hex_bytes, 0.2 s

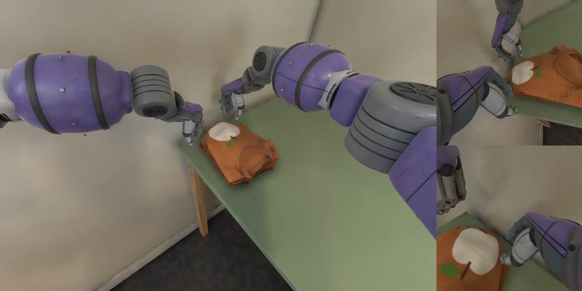R 43 387 523, 0 100 0, -67 0 74, 34, tips 15 22 124, 21 71 125, 4 71 125, -12 72 122. L -68 375 396, 0 100 0, -31 0 -95, 22, tips 15 -28 124, 21 -65 126, 4 -65 126, -13 -66 122. Base. Head 6 46. Camera 1294, 0 72 70, 100 0 0

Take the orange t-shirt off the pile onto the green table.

8028037FA800800800A57800800800800800800800800800800800800800800800800800800C4D800800800800800800800800800800800800800800800800800
